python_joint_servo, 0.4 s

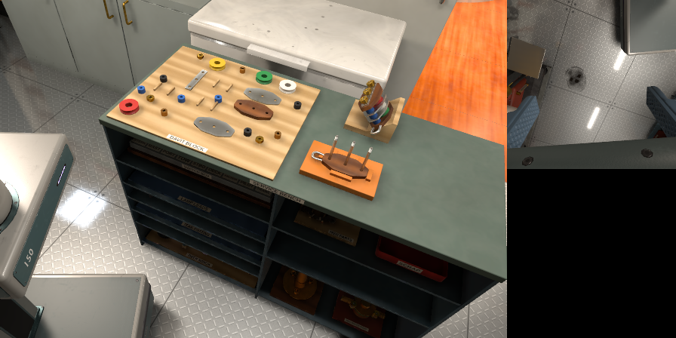R joints 66 14 -23 116 7 51 -93, 88 -420 1083, 0 0 -100, 0 100 0, 110. Torso joints 586. Base. Camera 530 -397 1585, 8 65 -76, 100 -3 7
arm.servo_j([1.154, 0.252, -0.402, 2.016, 0.126, 0.897, -1.624])
arm.gripper.move(0.110)
torso.move(0.586)
base.move(0.000, 0.000, 0.000)

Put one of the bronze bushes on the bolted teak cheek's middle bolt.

arm.servo_j([1.153, 0.251, -0.402, 2.017, 0.124, 0.896, -1.622])
base.move(0.037, 0.004, 0.198)
